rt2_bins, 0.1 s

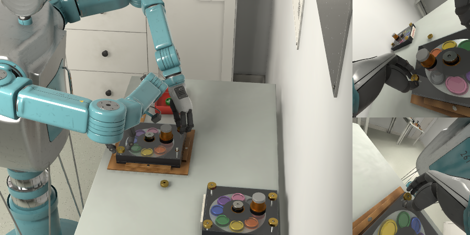R 349 -74 61, 0 0 -100, -97 -25 0, 28, tips 15 25 125, 24 68 126, 6 69 125. L 520 53 60, 0 1 -100, -60 80 1, 15, tips 15 -32 124, 24 -64 125, 6 -62 125. Base. Camera 690 -1465 1150, -10 82 -57, 99 12 -1

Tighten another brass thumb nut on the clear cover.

0 128 128 127 128 128 147 180 128 128 128 128 128 128 128 128 128 128 127 128 128 127 109 253 128 128 128 128 128 128 128 128 128 128 128 128
